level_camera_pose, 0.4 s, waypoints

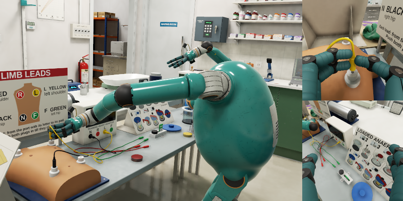R 137 141 1671, -85 50 -14, -16 0 99, 126, tips 0 -75 146, 12 74 147, -12 74 147. L -405 412 1118, -70 20 -68, -69 6 72, 4, tips 0 11 130, 12 -8 130, -12 -10 132. Base. Camera 558, 1 21 98, 100 -6 0
R534535668415550486484500599126t500500500i500500500m500500500 L399603529430520432431506572004t500500500i500500500m500500500 B500500500

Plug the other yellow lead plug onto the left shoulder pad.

L399604530430520432431506572000t500485489i500511493m500515491
